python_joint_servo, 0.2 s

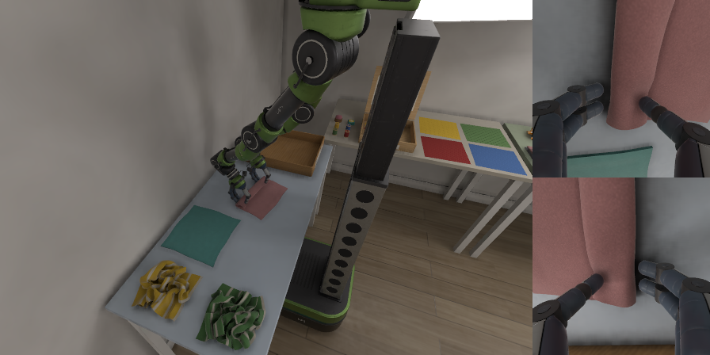R joints -15 16 46 19 -107 22, 387 -97 825, -15 3 -99, 97 -17 -15, 39, tips 0 -29 146, 12 28 147, -12 27 147. L joints -20 29 24 7 -100 8, 425 80 824, -13 2 -99, -98 17 13, 40, tips 0 29 145, 12 -28 147, -12 -28 147. Torso joints 840. Base. Camera -20 869 1760, 27 -70 -66, -93 -36 0
right.servo_j([-0.254, 0.271, 0.806, 0.332, -1.860, 0.387])
right.gripper.move(0.039)
right.move_thumb(0.000, -0.029, 0.146)
right.move_index(0.012, 0.028, 0.147)
right.move_middle(-0.012, 0.027, 0.147)
left.servo_j([-0.345, 0.511, 0.414, 0.127, -1.740, 0.139])
left.gripper.move(0.040)
left.move_thumb(0.000, 0.029, 0.145)
left.move_index(0.012, -0.028, 0.147)
left.move_middle(-0.012, -0.028, 0.147)
torso.move(0.840)
base.move(0.000, 0.000, 0.000)

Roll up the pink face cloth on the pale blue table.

right.servo_j([-0.255, 0.296, 0.758, 0.336, -1.860, 0.385])
right.gripper.move(0.025)
right.move_thumb(0.000, -0.020, 0.146)
right.move_index(0.012, 0.019, 0.147)
right.move_middle(-0.012, 0.018, 0.147)
left.servo_j([-0.343, 0.511, 0.411, 0.131, -1.741, 0.140])
left.gripper.move(0.027)
left.move_thumb(0.000, 0.021, 0.145)
left.move_index(0.012, -0.019, 0.147)
left.move_middle(-0.012, -0.019, 0.147)
